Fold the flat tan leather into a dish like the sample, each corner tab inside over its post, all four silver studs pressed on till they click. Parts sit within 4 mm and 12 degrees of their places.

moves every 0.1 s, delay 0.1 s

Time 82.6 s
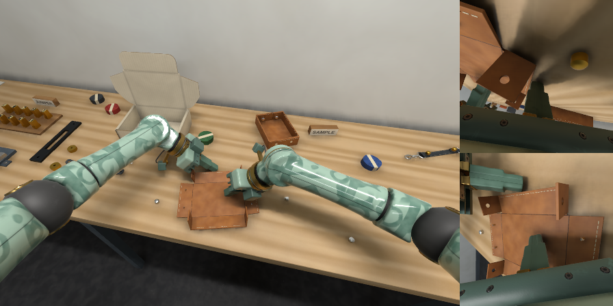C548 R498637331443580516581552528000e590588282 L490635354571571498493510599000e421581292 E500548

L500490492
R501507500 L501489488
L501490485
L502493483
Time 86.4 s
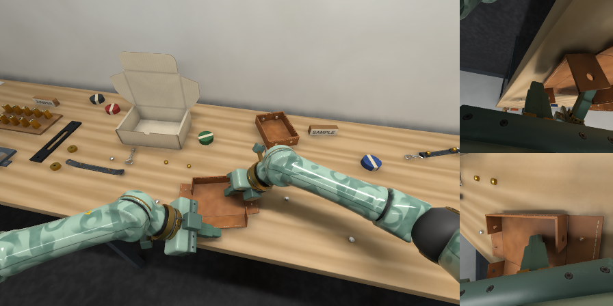C548 R498637331443580517581552528000e590588282 L493632301570570512493490599000e390588264 E500548

L499512502
L499509504
L499503504
L499499506
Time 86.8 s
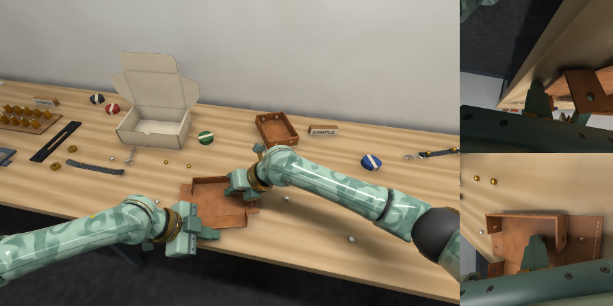C548 R498637331443580517581552528000e590588282 L493636302570570512494490599000e390588264 E500548

L500496508
L500492509
L499490509
L499489512
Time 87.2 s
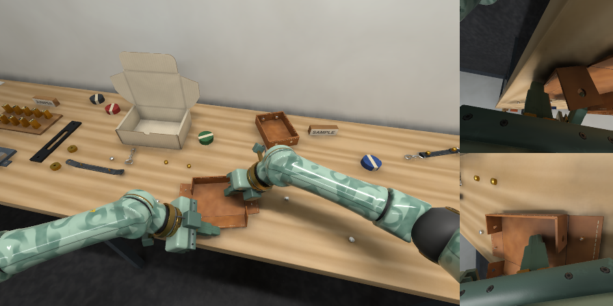C548 R498637331443580517581552528000e590588282 L493634305570570511494490599000e391587266 E500548

L499489516
L499491518
L499495518
L499497512
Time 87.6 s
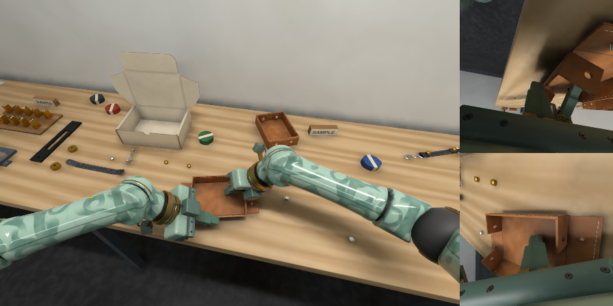C548 R498637331443580517581552528000e590588282 L492629310570570512494490599000e391584270 E500548

L499498508
L499497502
L499494496
L495488494501501501500
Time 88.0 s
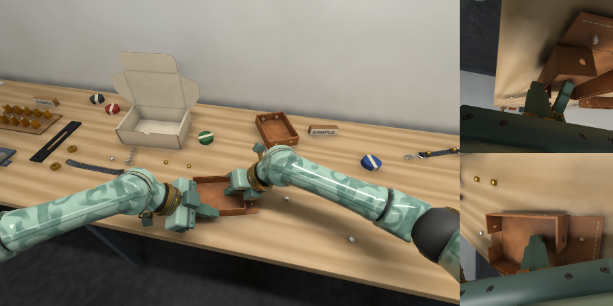C548 R498637331443580517581552528000e590588282 L492628312570570512493490599000e391584270 E500548

L491483495503503503500
L487485500507507508500
L484490505511511513500
L482496509515514517500
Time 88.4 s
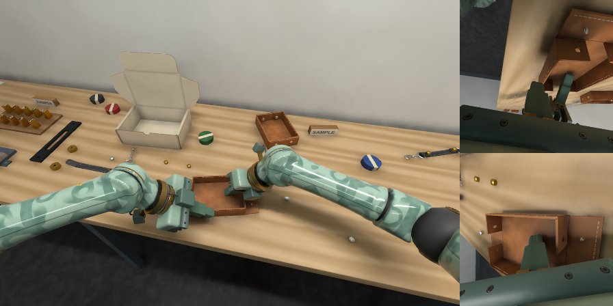C548 R498637332443580517581552528000e590588282 L488622311565575513502482598000e388578272 E500548

L481501511517516520500
L481503512518518521500
L481503512518518521500
L481502513519518522500
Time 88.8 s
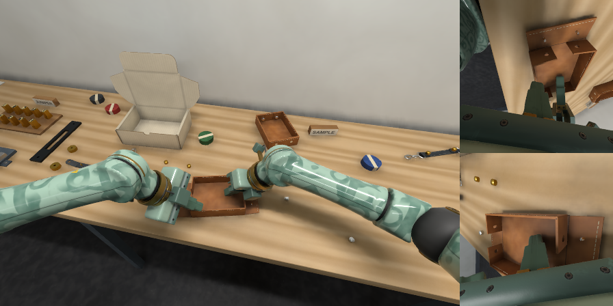C548 R498637332443580517581552528000e590588282 L480622316546587519532463587000e389574277 E500548

L481501513519517522500
L481501513518517521500
L481501513518518521500
L482500514518518521500
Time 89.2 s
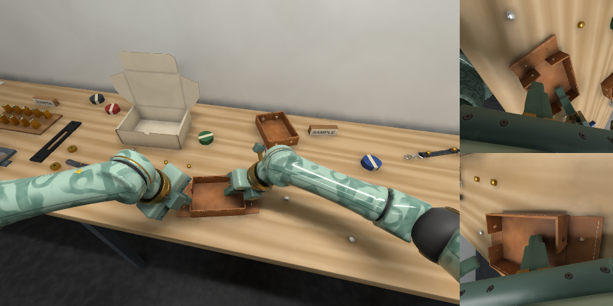C548 R498637332443580517581552528000e590588282 L472623321525590535565458564000e390571279 E500548

L482499514519517521500
L483499514519517521500
L483499513518517521500
L484500513517517520500
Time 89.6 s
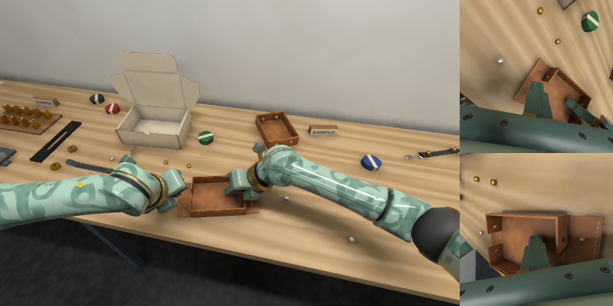C548 R498637332443580517581552528000e590588282 L464623327509583554589469532000e390571279 E500548

L485503512516515518500
L489510509513512514500
L494516505509508509500
L497518502504504505500
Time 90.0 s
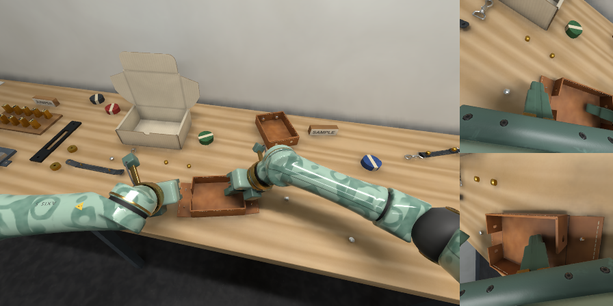C548 R498637332443580517581552528000e590588282 L459626331503572570599487508000e388572277 E500548

L499515501
L500509500
L500503500
hold
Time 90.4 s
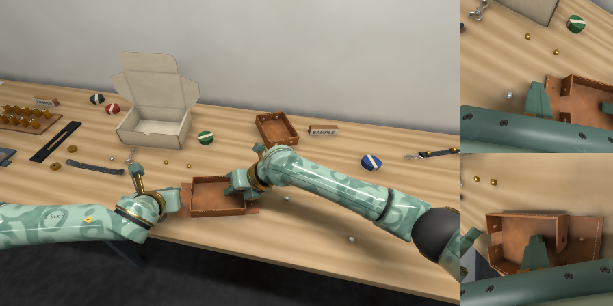C548 R498637331443580517581552528000e590588282 L458631331503570571599490506000e389574276 E500548

hold
L501503502
L502508503500500499500
L503513503
L504515503
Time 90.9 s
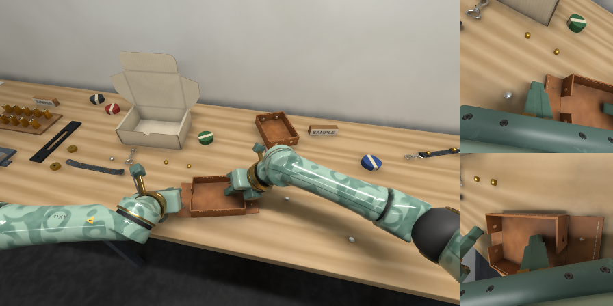C548 R498637332443580517581552528000e590588282 L459633332503570571599489506000e390575277 E500548

L504510501
L503503500
L504499500
L506498501
